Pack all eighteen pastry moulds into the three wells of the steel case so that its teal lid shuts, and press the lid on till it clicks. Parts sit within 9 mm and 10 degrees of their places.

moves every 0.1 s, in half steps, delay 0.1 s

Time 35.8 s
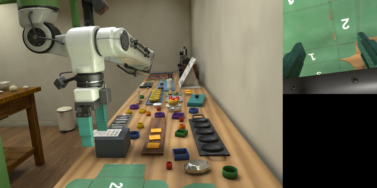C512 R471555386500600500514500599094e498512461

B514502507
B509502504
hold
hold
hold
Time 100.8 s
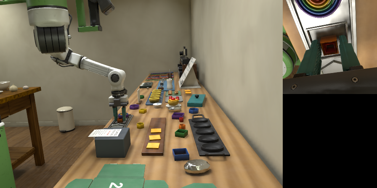C512 R467594541500600500599500487035e393503559

hold
R502472504
R509450513500502500514
R530450544500510500500
R549466574500518500500
R560478591500522500500
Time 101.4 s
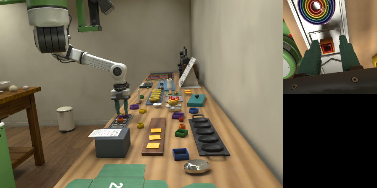C512 R471586547500600500598500483037e394498560

R565488595500524500500
R565496595500524500500
R562500593502524500500e563508506
R562508593502522500500e569508504
R560516589502522500500
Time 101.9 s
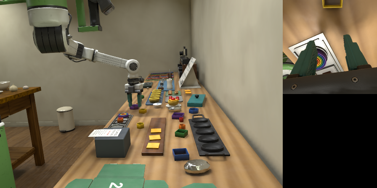C512 R488584572500600500592500462049e409497563

R546524566500524500500
R528526542500522500500
R512518519502514498500
hold
R498500500
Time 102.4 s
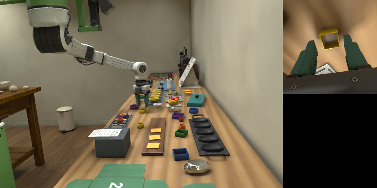C512 R497589585500600500585500447049e423503562

hold
R500502500
R502516498500498500500
R502530498500496500500
R500532498
R500524500
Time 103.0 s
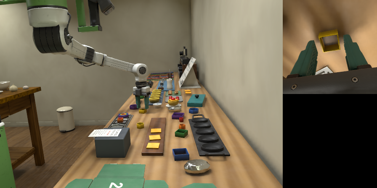C512 R497592585500600500585500448049e423505562

R500514498
hold
hold
R500498500500500500482
hold
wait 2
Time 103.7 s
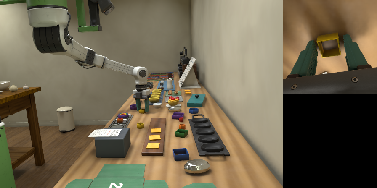C512 R497595585500600500585500448049e424507561

hold
hold
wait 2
R498500500500500500495
hold
hold
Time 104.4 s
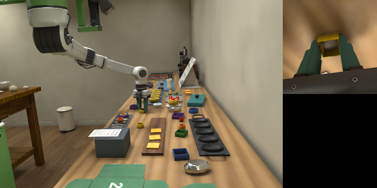C512 R497595585500600500585500448034e424507561

R500500500
hold
R500496498
R493476491e493478507
R484456477500498500500
R466452451500490500500
R449462422500482500500
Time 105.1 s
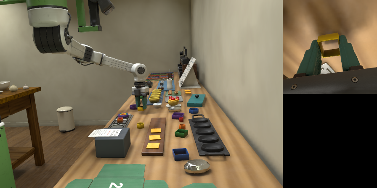C512 R495589581500600500586500449034e421503562

R438472409500478502500
R435480405498478502500e434472498
R435486405498478500500e441476495
R435492403498476500500
R435502403498476500500
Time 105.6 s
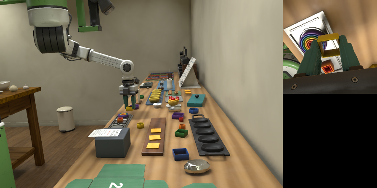C512 R478583557500600501595500468034e403495562

R438510411498478500500
R456518438498478500500
R479522468500480502500
R493516489500488502500
hold
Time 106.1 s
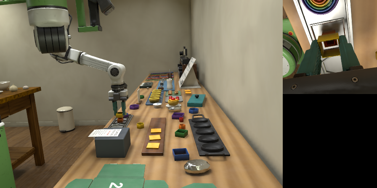C512 R467587541500600500599500487034e392498560

hold
hold
R502502500
R502506500
R500518500
R500528500
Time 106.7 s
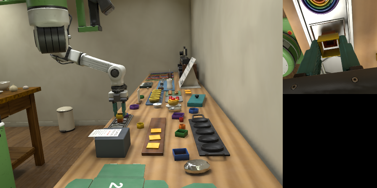C512 R467588541500600500599500487034e392499560

R500530500
R500524500
R500514500
hold
hold
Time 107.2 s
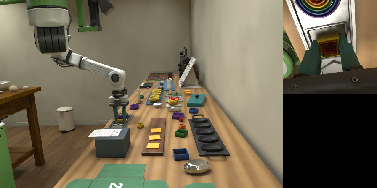C512 R467594541500600500599500487034e393503559

R500500500
hold
hold
hold
R500500500500500500510
R500500500500500500508
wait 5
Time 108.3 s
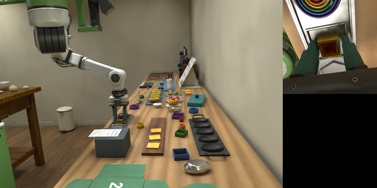C512 R467594541500600500599500487042e393503559

hold
R504474496
R515450489500498500514
R545452466500484500500
R573470443500470500500
R588482432500462500500
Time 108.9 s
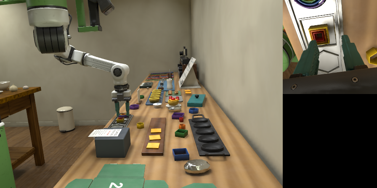C512 R473586536500600500600500495042e397500561

R590488430500460500500
R590492430500462500500
R590494430500462498500
R592496430500462498500e613524482
R592498430500460500500
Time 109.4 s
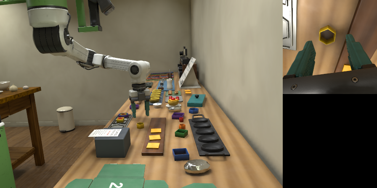C512 R498584517500600500595500530056e425509560

R590500430500460500500
R590502430500462498500
R590504432500462498500
R590506430500462500500
R590510430500462500500e597514439
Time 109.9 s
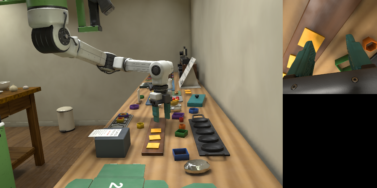C512 R522584498500600500578500562056e455516550

R587514434500462498500e589510436
R566518450500462498500
R543520468500464498500
R521514486502478498500
hold
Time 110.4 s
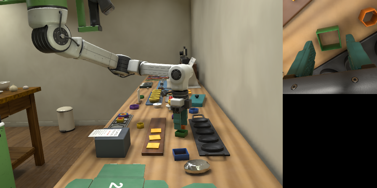C512 R539589485500600500553500585056e474520536

R500498500500498500500
hold
hold
R496516500500504500500
R494530501
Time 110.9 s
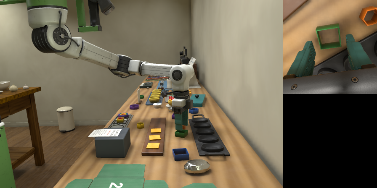C512 R540589484500600500552500585056e475520535

R496532500
R500524500
R500516500
hold
hold
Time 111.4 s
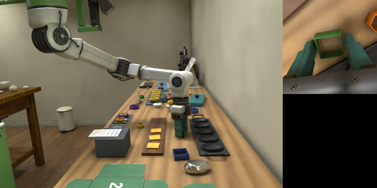C512 R539596484500600500553500585056e474524533

R500498500500502498482
hold
R500498500500500500500
hold
hold
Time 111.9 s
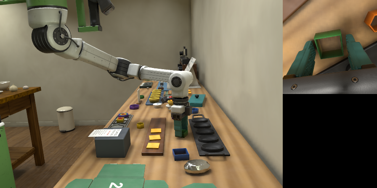C512 R539595484500600500554500584055e474524534

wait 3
R498500500500500500495
hold
hold
R500500500
hold
R500496500
R496474502
R489450509500502500500
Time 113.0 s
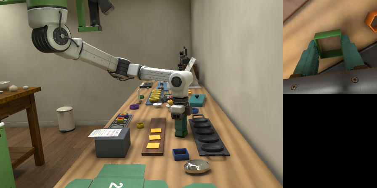C512 R539595485500600500554500584042e474524534

R466440527500514500500e473466541
R442446545500526500500e449464557
R425458557500532500500e429470563
R417472562500534502500
R415482564500534502500
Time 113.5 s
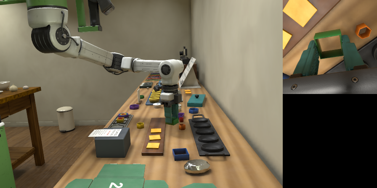C512 R528582493501600500566499575042e464517545

R415488564500534502500
R415492564500534502500
R415496566500534502500e403474537
R417500566500534500500e398472531
R417502566500534500500
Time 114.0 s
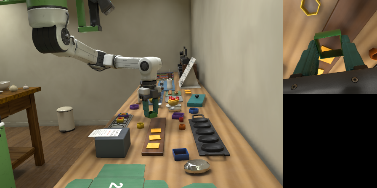C512 R506579511500600500586500550042e438511558

R415504564500534502500
R415506566500532502500
R417510564500532500500
R417512564500534500500
R417518564500534500500
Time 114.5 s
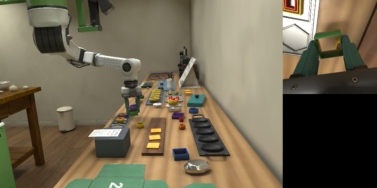C512 R483581528500600500598500522042e409505561

R423522559500534502500
R445526541500534502500
R472524523500532500500
R491514509500520500500
hold
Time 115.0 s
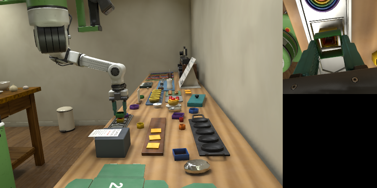C512 R467587541500600500600500490042e391501559

hold
hold
R502500496
R501502494
hold
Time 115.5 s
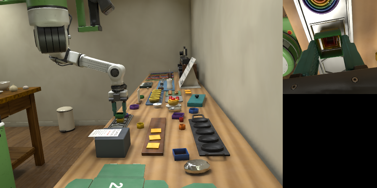C512 R467587541500600500599500488042e391501559

R500504498
R500516500
R500528500
R500530500
R500524500
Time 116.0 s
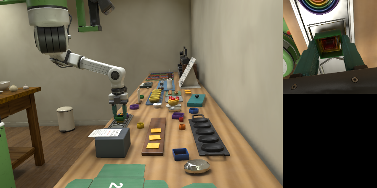C512 R467592540500600500599500488042e392504559

R500514500
hold
hold
R500502500500500500510
R500502500500500500508
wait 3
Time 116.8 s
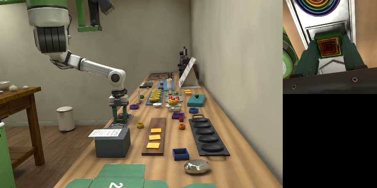C512 R467594540500600500599500488042e392506558

hold
R498498500
hold
hold
hold
R504474496e503480506
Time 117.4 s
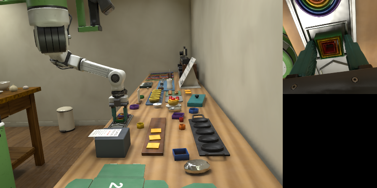C512 R467594540500600500599500488050e392506558

R511452485500500500514e509470509
R528456453e533482513
R545472424500498500500
R554482409500496500500
R558486407500496500500
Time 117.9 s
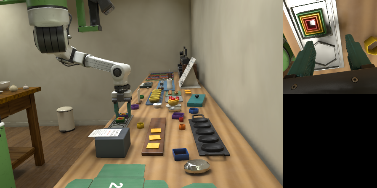C512 R474586529500600500599500489059e399503561

R558492407500496500500
R558494407500496500500
R556496407500496500500
R556496407
R556496407500496498500
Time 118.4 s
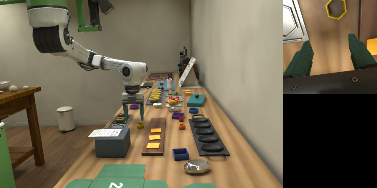C512 R489584504500600500600500492064e427511560

R556496407
R556498407500496500500
R556500407
R556500405500496500500
R556502407
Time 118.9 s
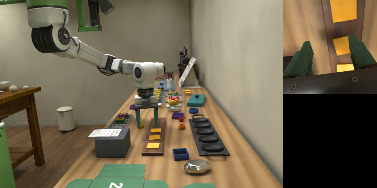C512 R504583478500600501600500495064e456519549

R556502407500498498500
R558502407498496498500e584508426
R558504407
R556508409500496500500
R556510407
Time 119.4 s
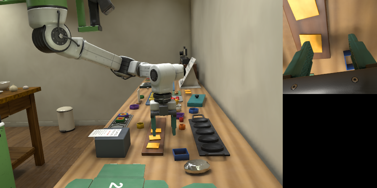C512 R519584453500600500600500499064e480522529

R554512411500496498500
R540516432
R526518458500498498500
R514512481
R505504493
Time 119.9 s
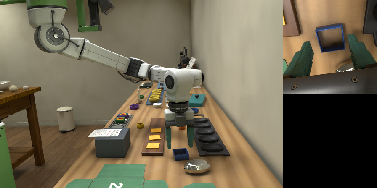C512 R530589435500600501600500502064e492524509

hold
hold
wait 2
R498514502
R498530504
R498532502e496510500
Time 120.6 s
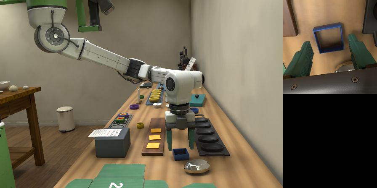C512 R530591435500600500600500502064e492525508

R500524500
R500514500
hold
hold
R500498500500500500482
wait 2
